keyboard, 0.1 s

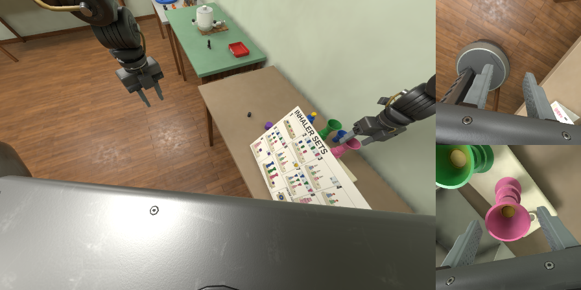R 527 488 278, 0 100 1, 100 0 -9, 73. L -222 369 378, 0 100 0, 77 0 64, 40. Camera 1540, 0 88 47, 100 0 0

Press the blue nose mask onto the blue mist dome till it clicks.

R> d9 r8 w9 i1 z5
